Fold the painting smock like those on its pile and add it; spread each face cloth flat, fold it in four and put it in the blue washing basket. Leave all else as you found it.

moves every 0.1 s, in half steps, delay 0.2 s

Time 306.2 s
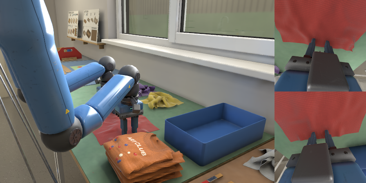C518 R492608438500600500589500547032e452568372 L467608487500600500411500453034e397568454

L500504500
R500502500500500500493
R500504500 L500506500
hold
hold
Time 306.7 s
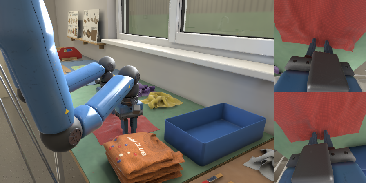C518 R492608438500600500589500547025e452567372 L467608487500600501411500453026e396568454

L500504500
R500504500
L500506500
hold
hold
L500504500
hold
L500506500
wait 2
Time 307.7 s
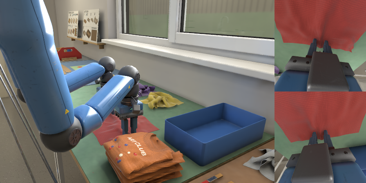C518 R492608438500600500589500547025e452568372 L467608487500600501411500453026e397568454

R500502500
L500504500
R500504500
hold
L500506500
hold
hold
hold
hold
hold
L500504500
hold
L500506500
hold
hold
hold
hold
hold
hold
L500504500
hold
L500506500
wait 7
L500504500
hold
L500506500
hold
hold
